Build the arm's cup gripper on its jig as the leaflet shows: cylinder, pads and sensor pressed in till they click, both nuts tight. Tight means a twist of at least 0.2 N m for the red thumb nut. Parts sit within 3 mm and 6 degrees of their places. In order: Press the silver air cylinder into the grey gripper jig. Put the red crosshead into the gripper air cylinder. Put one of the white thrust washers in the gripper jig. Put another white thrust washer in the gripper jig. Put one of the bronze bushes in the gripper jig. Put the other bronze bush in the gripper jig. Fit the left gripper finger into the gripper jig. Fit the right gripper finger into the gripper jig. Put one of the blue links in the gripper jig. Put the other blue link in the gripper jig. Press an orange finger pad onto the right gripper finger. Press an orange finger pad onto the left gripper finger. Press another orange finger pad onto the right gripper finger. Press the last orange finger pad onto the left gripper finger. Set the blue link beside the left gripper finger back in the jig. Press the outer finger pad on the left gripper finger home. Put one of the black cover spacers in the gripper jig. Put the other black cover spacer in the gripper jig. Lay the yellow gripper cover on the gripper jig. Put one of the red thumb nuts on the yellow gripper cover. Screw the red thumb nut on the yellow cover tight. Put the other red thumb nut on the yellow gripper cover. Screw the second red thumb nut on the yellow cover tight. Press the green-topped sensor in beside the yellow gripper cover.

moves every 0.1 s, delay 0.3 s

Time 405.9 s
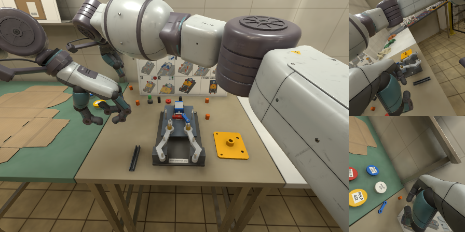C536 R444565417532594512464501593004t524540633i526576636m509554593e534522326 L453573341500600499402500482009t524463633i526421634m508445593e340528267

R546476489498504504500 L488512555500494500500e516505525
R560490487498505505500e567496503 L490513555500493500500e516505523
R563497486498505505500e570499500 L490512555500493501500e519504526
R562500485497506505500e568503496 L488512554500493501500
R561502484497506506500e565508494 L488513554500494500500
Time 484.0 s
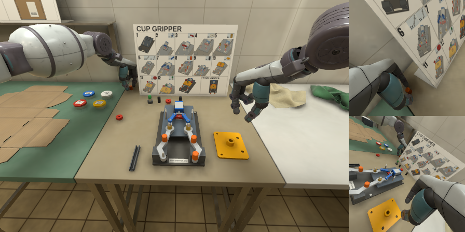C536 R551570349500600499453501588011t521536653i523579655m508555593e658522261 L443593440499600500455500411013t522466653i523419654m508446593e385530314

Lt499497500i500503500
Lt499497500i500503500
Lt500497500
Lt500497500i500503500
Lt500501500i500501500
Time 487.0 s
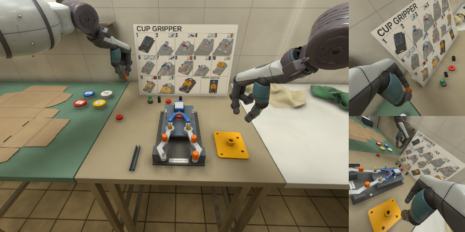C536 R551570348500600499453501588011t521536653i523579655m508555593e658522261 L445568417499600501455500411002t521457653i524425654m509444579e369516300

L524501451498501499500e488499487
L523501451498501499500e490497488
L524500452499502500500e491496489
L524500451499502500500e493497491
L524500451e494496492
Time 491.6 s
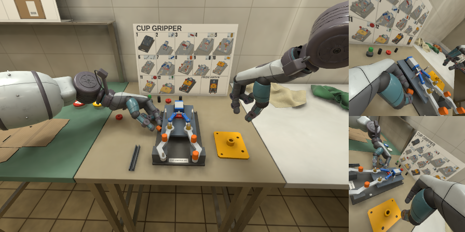C536 R551569348500600499453501588011t521536653i523579655m508555593e658522260 L482592360564549441446474420009t521464653i524422654m509446593e355543289

Lt500499500i499497501
Lt500496500i499501501
hold
Lt500496501i500502501
L500504498t500496500i500503500
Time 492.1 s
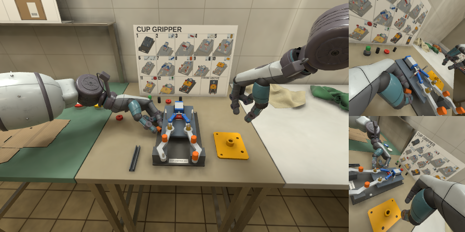C536 R551570349500600499453501588011t521536653i523579655m508555593e658522261 L484593360564549441446475420008t521464653i524425654m509446593e356542290

Lt500501500i500503500
Lt500497499i500501500
Lt500493498i500504498m500500497
Lt501488497i501507497m500501496
Lm500500496
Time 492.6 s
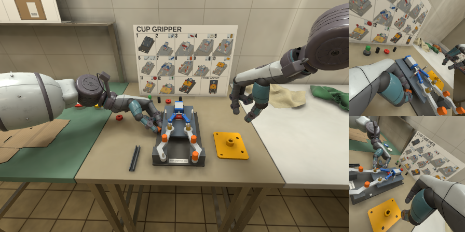C536 R551570349500600499453501588011t521536653i523579655m508555593e658522261 L484593359564549441446475420002t522460653i525429655m509446593e355542290

Lm500500496
Lm500500496
Lm500500496
hold
Lm500500496
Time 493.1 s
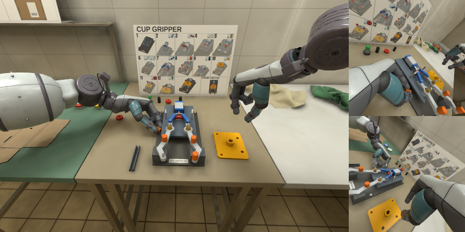C536 R551570349500600499453501588011t521536653i523579655m508555593e658522261 L484593359564549441446475420000t522458653i525430654m509446588e356542290

L499502500
L496498503m500500496
L492494506
L489491507i501508498m500499498
L489490506t500494499i500505499m500498499
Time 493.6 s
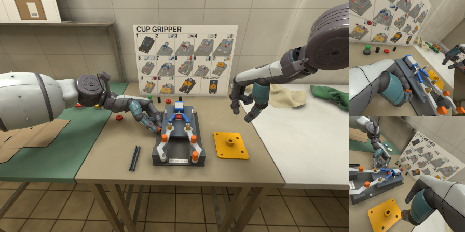C536 R551570349500600499453501588011t521536653i523579655m508555593e658522261 L484593359564549441446474420000t522458653i525430654m509446582e355542290

L489490505t500497499i500503499m500499500
L491492504m500500502
L495496502m500501503
L498499501
hold
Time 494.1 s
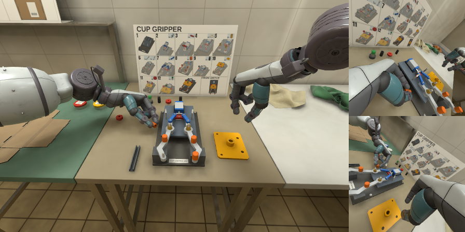C536 R551570349500600499453501588011t521536653i523579655m508555593e658522261 L479589362564549441446474420001t522458653i524429655m509444579e354540289

hold
L500497499
L500494499
L500490500
L500488500
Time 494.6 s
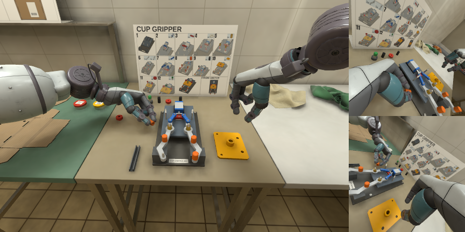C536 R551570349500600499453501588011t521536653i523579655m508555593e658522261 L477588363564549441446474420001t521458653i524429654m509445582e354540288

L500485500502500502500
L499484500505500505500
L498487499511500510500
L498492497517500515500
L498494496521500519500m500500501
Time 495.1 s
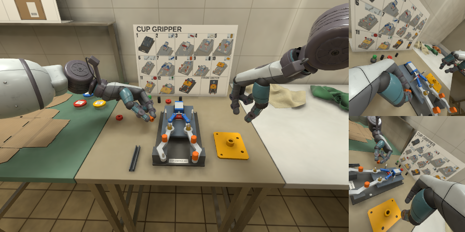C536 R551570349500600499453501588011t521536653i523579655m508555593e658522260 L477583362563550441446474420001t521458653i524429654m509445582e354537288

L498495496522500521500t500495499i501505499e499465492
L498496497523500521500t500494498i501506498m500499499e502467494
L498498496523500521500t501493498i501507498m500499497e503468494
L498497496523500521500t501492498i501507498e504469495
L498499495522500521500t501491498i501508498e508472499
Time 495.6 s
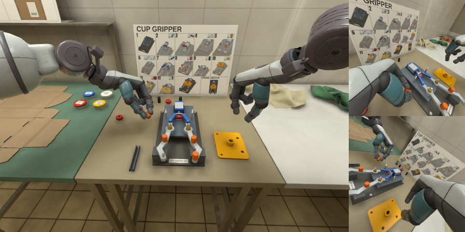C536 R551570349500600499453501588011t521536653i523579655m508555593e658522261 L475579362545581462452486414000t521458653i524429654m509445582e352521284

L499499496522500521500m500500499e509477502
L499500496522500522500t501491498i501509497e511482506
L498501496522500522500e514487510
L498503496521500521500e515490513
L498515497519500519500e517498518
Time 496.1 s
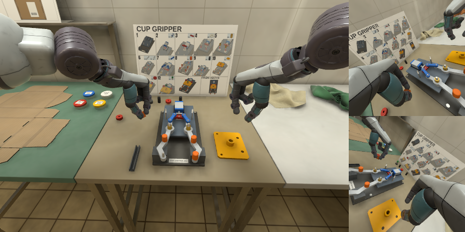C536 R551570349500600499453501588011t521536653i523579655m508555593e658522261 L472579362510599500453505412000t521457653i525430655m509444579e355506283

L499526498516499516500e517505522
L500529498509499510500e513510519
L500522500504500504500
L499514500
Lt502493498i501506498
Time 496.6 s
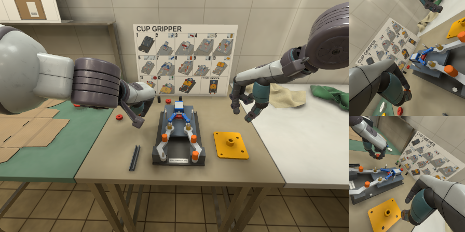C536 R551570349500600499453501588011t521536653i523579655m508555593e658522261 L470584362477590536449520416000t521457653i524430654m509444579e362504290

Lt502496499i501503499m500500501
Lm500500502
L500501500t501496499m500501503
L499504500499500498500
L499507500499500496500
